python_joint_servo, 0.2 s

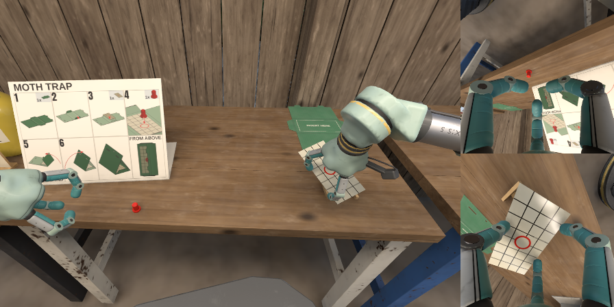R joints 89 68 -82 127 -144 116 99, 442 -358 98, 29 -15 -95, -15 97 -20, 90, tips 0 -58 147, 42 25 147, -45 26 147. L joints 74 66 -63 124 -120 88 106, 471 247 120, 35 -36 -86, 31 92 -25, 32, tips 0 24 132, 21 -12 132, -20 -12 132. Torso joints 248. Base. Camera 108 -19 513, 75 -17 -64, -22 -97 0
right.servo_j([1.551, 1.192, -1.431, 2.225, -2.508, 2.017, 1.723])
right.gripper.move(0.090)
right.move_thumb(0.000, -0.058, 0.147)
right.move_index(0.042, 0.025, 0.147)
right.move_middle(-0.045, 0.026, 0.147)
left.servo_j([1.300, 1.154, -1.107, 2.164, -2.097, 1.536, 1.849])
left.gripper.move(0.032)
left.move_thumb(0.000, 0.024, 0.132)
left.move_index(0.021, -0.012, 0.132)
left.move_middle(-0.020, -0.012, 0.132)
torso.move(0.248)
base.move(0.000, 0.000, 0.000)

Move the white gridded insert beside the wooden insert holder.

right.servo_j([1.535, 1.404, -1.401, 2.282, -2.555, 2.003, 1.796])
right.gripper.move(0.075)
right.move_thumb(0.000, -0.048, 0.147)
right.move_index(0.041, 0.019, 0.147)
right.move_middle(-0.043, 0.020, 0.146)
left.servo_j([1.301, 1.153, -1.108, 2.163, -2.098, 1.537, 1.849])
